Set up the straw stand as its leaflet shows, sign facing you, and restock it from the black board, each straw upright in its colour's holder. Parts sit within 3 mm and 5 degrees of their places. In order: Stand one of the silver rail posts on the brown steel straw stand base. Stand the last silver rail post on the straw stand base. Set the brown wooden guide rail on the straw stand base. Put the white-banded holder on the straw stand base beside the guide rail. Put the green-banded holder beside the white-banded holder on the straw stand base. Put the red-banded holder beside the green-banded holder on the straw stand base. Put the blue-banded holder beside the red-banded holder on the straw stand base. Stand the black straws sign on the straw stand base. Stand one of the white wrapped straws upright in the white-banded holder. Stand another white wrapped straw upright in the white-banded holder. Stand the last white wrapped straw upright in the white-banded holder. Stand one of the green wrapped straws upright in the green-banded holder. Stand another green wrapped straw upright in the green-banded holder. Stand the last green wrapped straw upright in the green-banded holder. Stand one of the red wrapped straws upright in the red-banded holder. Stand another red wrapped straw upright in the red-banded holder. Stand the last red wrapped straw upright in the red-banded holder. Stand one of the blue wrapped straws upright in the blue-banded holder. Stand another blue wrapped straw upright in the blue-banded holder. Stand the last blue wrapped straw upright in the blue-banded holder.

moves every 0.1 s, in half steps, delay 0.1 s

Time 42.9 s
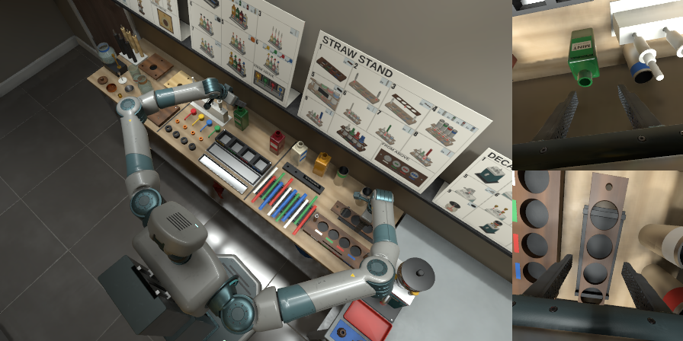C563 R616862366500600500564500577090e590766290 L472828515536583542424500565074e370772453

L426498592506496495500
L447496564
L469496537
hold
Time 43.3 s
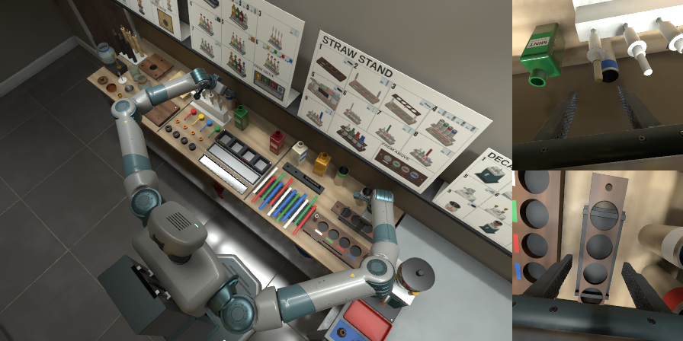C563 R616862366500600500564500577090e590766290 L461828530538581545423500564074e365773451

hold
hold
hold
hold
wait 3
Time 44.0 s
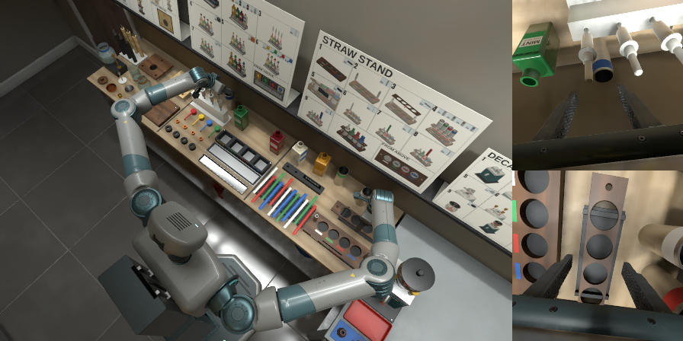C563 R616862366500600500564500577090e590766290 L460828531538581545423500564074e365773451

R503500495 L502496493
hold
hold
L502496496
hold
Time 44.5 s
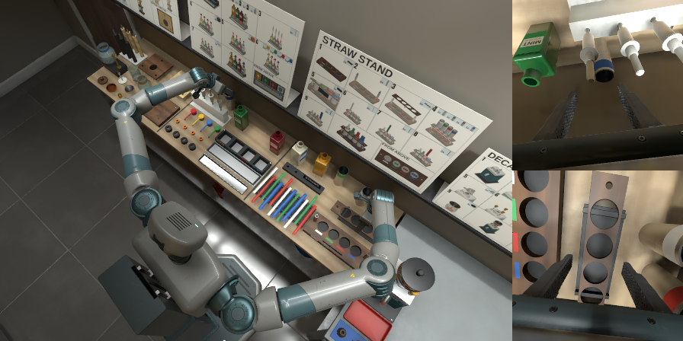C563 R617862366500600500564500577090e590766290 L460828531538581545423500564074e365773451

hold
R499518496500500500488
R499538496
R499550496
R500546497
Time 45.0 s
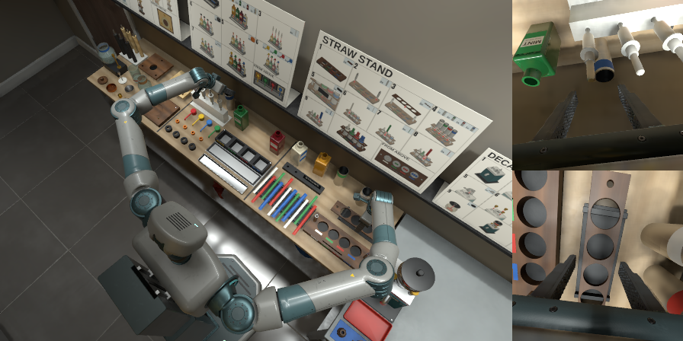C563 R617865366500600499564500577078e590768290 L460828531538581545423500564074e365773451

R500532497
hold
hold
hold
